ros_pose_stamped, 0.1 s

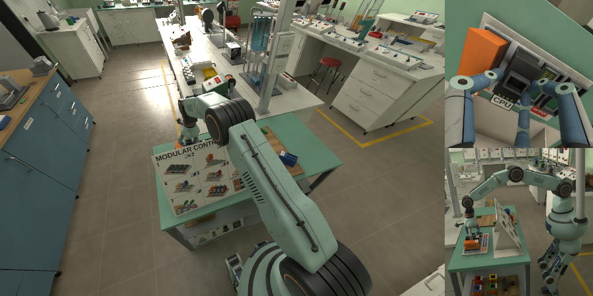R 634 149 70, 1 10 -99, -2 -99 -10, 35, tips 0 -36 146, 9 19 140, -9 19 140. Base. Camera 44 183 728, 60 -22 -77, -35 -94 0
pose: {position: {x: 0.6336, y: 0.1488, z: 0.0700}, orientation: {x: -0.999, y: 0.009, z: -0.005, w: 0.051}}
gripper: {position: 0.0352}
thumb: {thumb_x: 0.0000, thumb_y: -0.0357, thumb_z: 0.1461}
index: {index_x: 0.0086, index_y: 0.0185, index_z: 0.1398}
middle: {middle_x: -0.0090, middle_y: 0.0185, middle_z: 0.1404}
base: {forward: 0.0000, left: 0.0000, turn_left: 0.000}

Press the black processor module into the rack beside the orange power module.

pose: {position: {x: 0.6335, y: 0.1491, z: 0.0697}, orientation: {x: -0.999, y: 0.009, z: -0.005, w: 0.050}}
gripper: {position: 0.0380}
thumb: {thumb_x: 0.0000, thumb_y: -0.0389, thumb_z: 0.1461}
index: {index_x: 0.0088, index_y: 0.0187, index_z: 0.1397}
middle: {middle_x: -0.0103, middle_y: 0.0190, middle_z: 0.1402}
